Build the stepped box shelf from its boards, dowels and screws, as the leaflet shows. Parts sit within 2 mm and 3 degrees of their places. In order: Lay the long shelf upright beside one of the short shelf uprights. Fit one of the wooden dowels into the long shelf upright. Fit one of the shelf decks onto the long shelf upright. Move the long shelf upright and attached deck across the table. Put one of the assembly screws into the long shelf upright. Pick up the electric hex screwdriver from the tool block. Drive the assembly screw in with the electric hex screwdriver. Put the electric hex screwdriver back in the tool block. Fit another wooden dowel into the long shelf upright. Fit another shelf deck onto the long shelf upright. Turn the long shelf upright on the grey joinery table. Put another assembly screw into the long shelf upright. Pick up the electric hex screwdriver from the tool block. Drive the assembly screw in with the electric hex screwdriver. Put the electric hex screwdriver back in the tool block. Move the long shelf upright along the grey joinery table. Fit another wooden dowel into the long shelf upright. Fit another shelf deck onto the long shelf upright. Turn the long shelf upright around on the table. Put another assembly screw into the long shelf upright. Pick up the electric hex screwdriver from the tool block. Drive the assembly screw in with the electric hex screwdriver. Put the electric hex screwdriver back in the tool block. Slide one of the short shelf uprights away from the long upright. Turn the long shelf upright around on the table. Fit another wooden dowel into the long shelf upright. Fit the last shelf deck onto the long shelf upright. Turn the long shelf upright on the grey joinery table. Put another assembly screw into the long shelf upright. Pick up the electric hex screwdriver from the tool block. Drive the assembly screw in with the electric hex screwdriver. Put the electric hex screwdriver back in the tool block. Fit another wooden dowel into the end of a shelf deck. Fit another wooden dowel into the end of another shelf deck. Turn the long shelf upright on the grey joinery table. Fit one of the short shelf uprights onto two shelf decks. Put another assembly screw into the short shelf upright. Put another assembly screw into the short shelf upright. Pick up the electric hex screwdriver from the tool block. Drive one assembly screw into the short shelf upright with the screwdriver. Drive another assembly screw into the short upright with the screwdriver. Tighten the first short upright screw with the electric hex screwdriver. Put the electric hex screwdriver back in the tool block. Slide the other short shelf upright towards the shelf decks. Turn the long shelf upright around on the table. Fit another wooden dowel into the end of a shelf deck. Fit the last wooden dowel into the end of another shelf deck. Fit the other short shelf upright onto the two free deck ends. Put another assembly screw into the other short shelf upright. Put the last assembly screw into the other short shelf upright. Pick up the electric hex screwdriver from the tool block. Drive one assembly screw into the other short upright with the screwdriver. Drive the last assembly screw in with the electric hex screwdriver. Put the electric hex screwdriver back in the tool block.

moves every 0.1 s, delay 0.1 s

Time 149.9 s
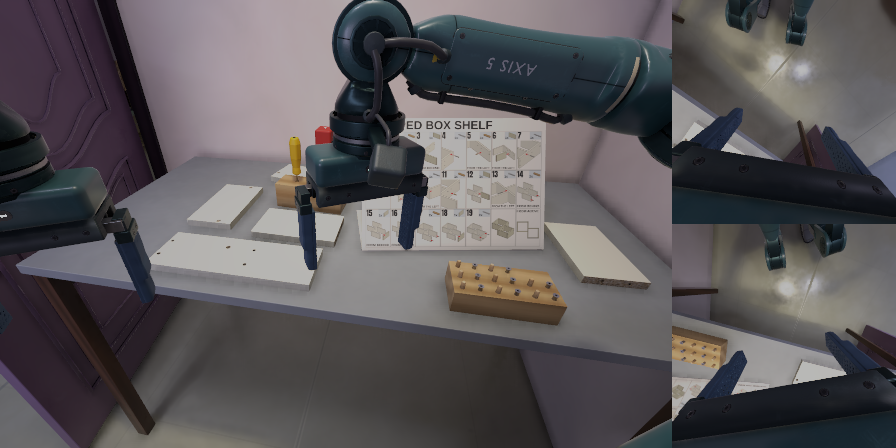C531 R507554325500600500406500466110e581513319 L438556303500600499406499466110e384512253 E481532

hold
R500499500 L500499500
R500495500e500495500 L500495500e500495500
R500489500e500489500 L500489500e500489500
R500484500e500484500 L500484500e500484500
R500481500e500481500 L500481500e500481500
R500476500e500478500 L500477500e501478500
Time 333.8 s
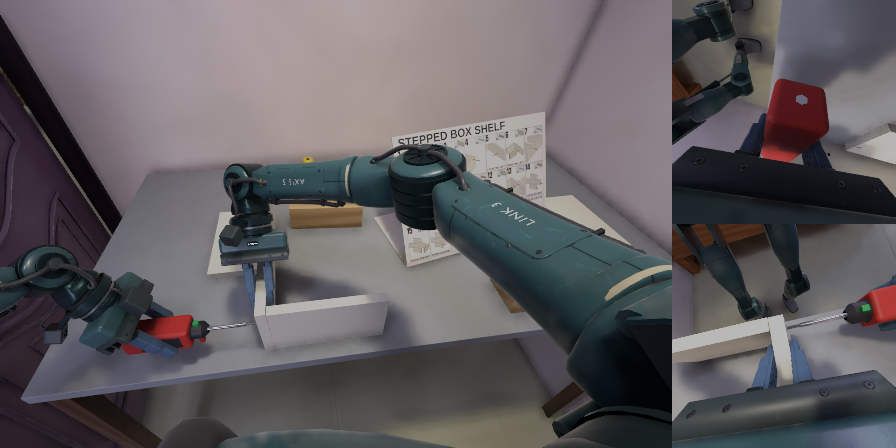C541 R467618330508583445401500485018e528553329 L431627317553585500486509599042e380552251 E478542

L506500502
hold
hold
hold
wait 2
L507500503
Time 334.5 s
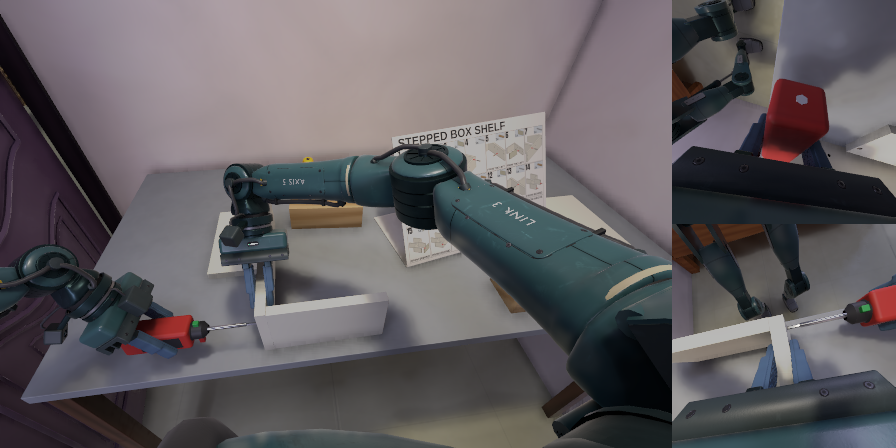C541 R467618330508584446401500485018e528553329 L432627317554584499486510598042e380552252 E478542

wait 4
R492500498 L508500503
hold
R492500498499503503500
hold
hold
R491500498
hold
hold
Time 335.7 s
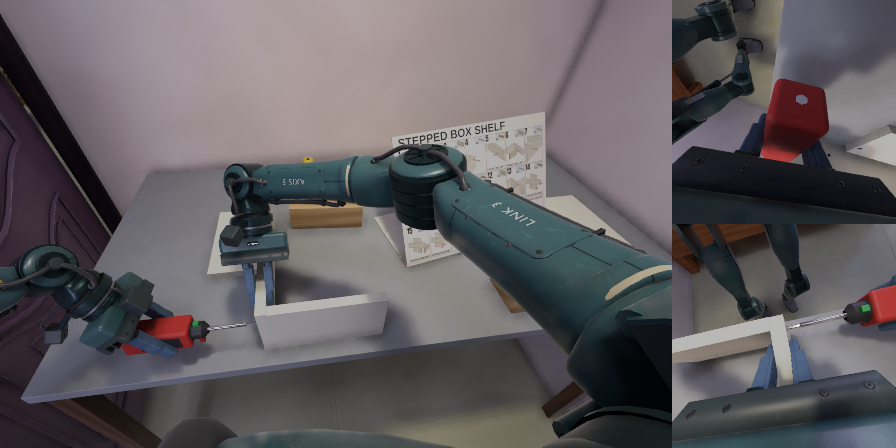C541 R467618330508583445401500485018e528553329 L432627317554584499486510598042e380552252 E478542

hold
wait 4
R494500498 L506500502
R496500499500502502500 L504500502
R497500499500501501500 L502500502
R499500499499500500500 L500500502
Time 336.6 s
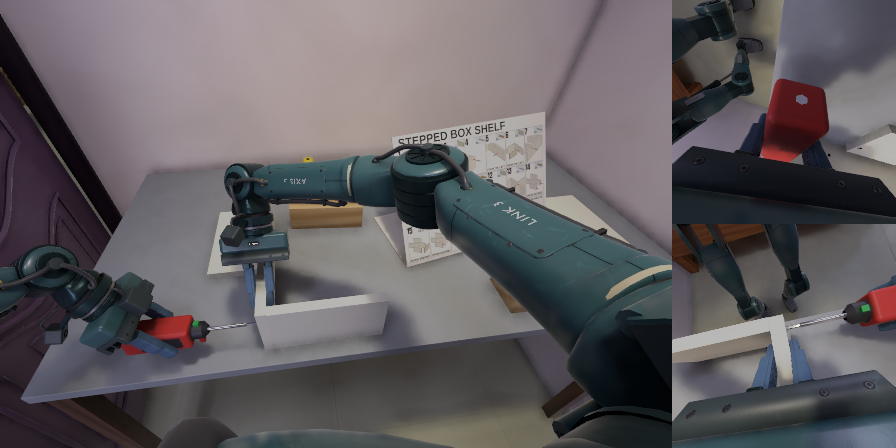C541 R467618330508584446401499485018e529553329 L432627317554584499486510598042e380552252 E478542

L500500501503501500500
R500500500 L500499501501501500500
L500499501500501500500
L499499500499501500500
L497499499
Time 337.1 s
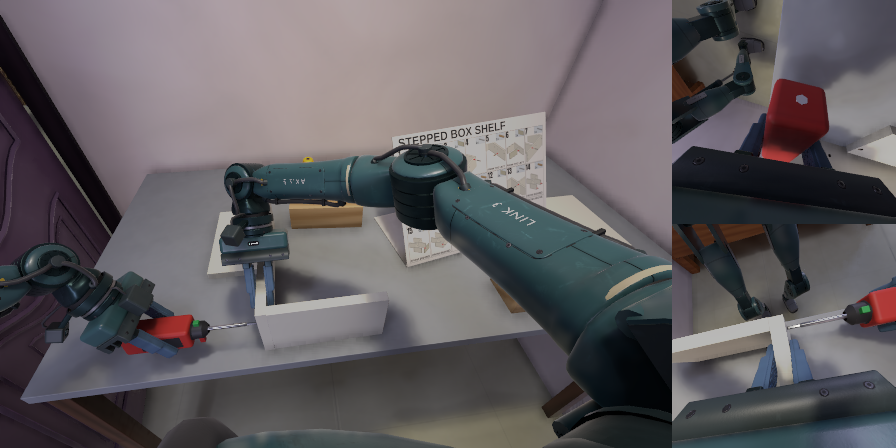C541 R467618330508583445401499485018e528553329 L432627317554584498486511598042e381552252 E478542

L495499498
L494499498
L495499499
L494499500
L494499499
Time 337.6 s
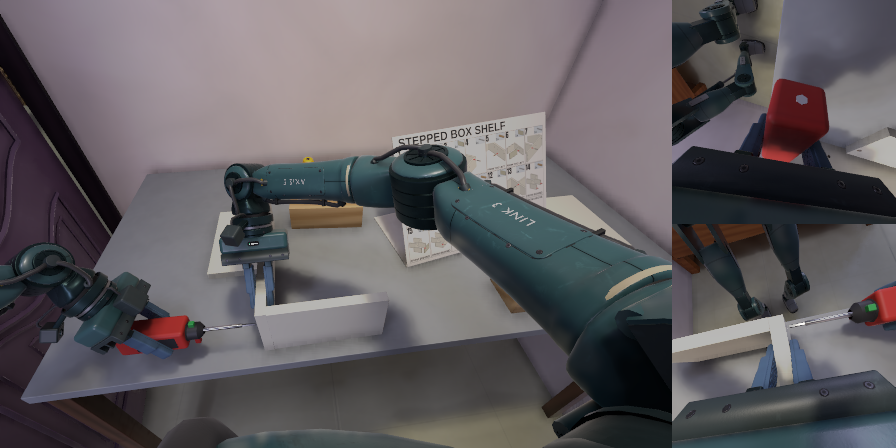C541 R467618330508583445401499485018e528553329 L430627317554584497487512598042e380552252 E478542

hold
hold
hold
hold
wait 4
R500500499500500500522 L491495499
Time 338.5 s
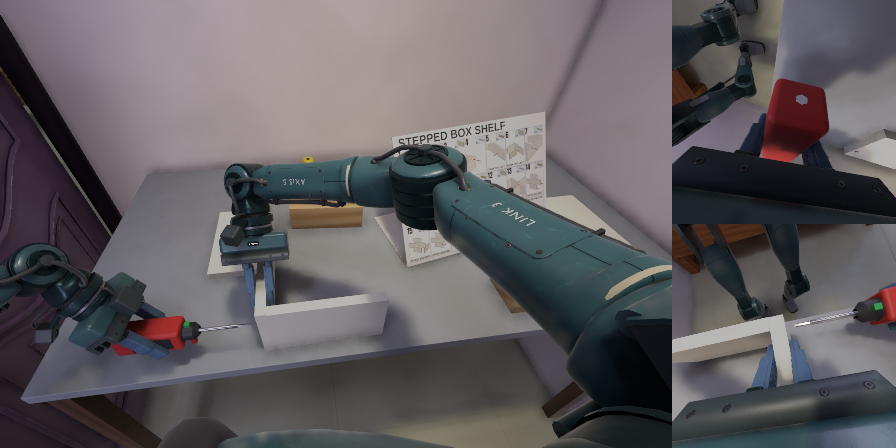C541 R467618330508583445401499485018e528553329 L428627317554584497487512598042e380552251 E478542

L484488498
L483476498
L489467498e493480493
L492469499e494482493
R500498500e501495500 L495477499
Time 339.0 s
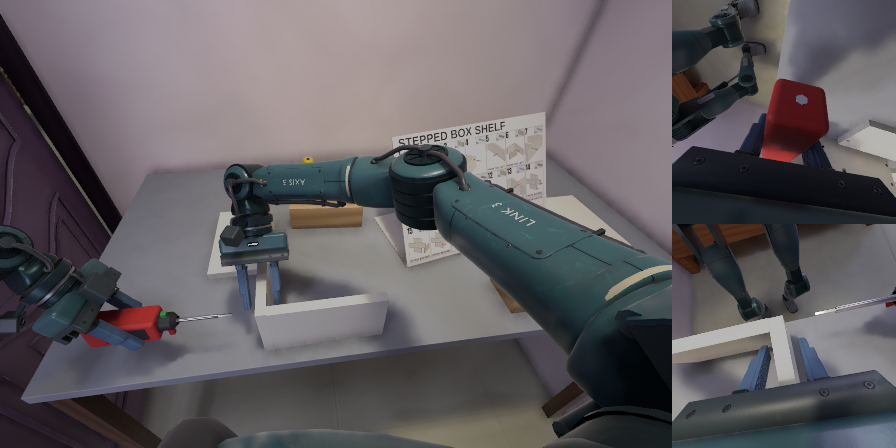C541 R467618330508583445401499485040e528553329 L422616316554584497487512598042e377547248 E478542

R500488500 L497488499
R500476501
R500465501
R500460500
R500465500
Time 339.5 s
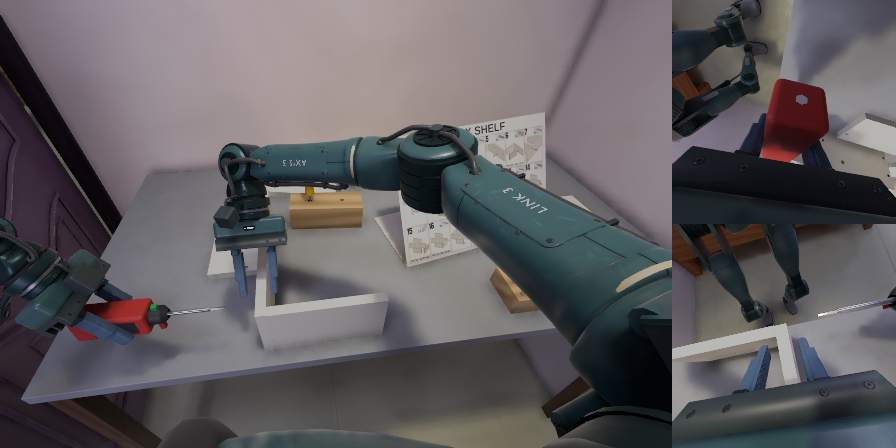C541 R467607330508583445401499485040e530547330 L421612315554584497487512598042e376544247 E478542

R500474500
R500486500
hold
hold
hold
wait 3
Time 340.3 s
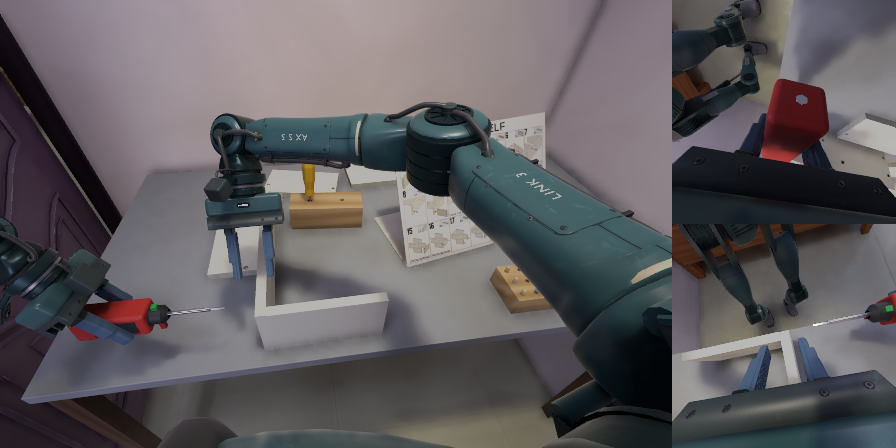C541 R467598330508583445401499485040e531542331 L421612316554584497487512598042e376544247 E478542

hold
R500500499
hold
R500500500
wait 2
L506487496
L513474490
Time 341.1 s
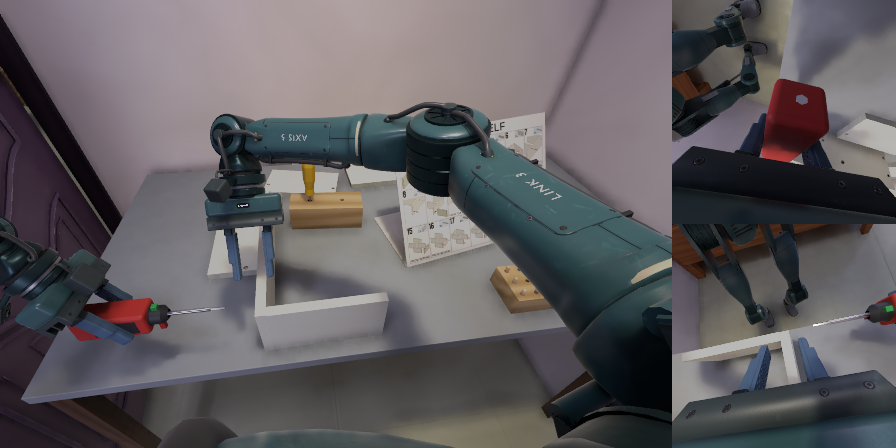C541 R467598330508583445401499485040e531542331 L421612315554584497487512598042e376544247 E478542

L521464483
L526464479
L525473480
L520484484
L512493490
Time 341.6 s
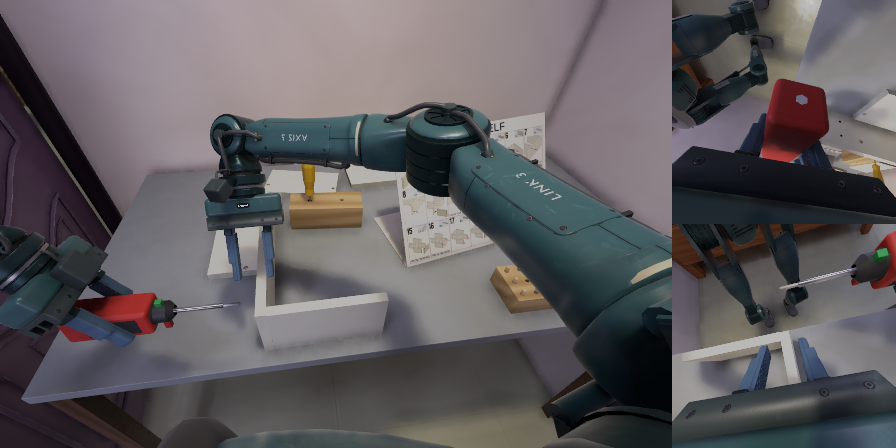C541 R467598330508583445401499485040e531542331 L431597307554584498486511598042e373537241 E478542

hold
hold
hold
hold
B500500499
B499500494
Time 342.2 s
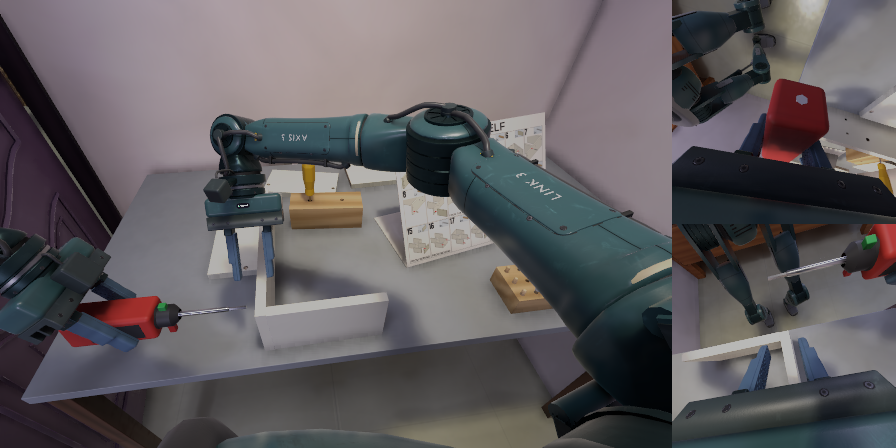C541 R467598330508583445401499485040e531542331 L435595305554584497487512598042e373537240 E478542

B498500484
B497500473
B496500462
B495499452
B494499443
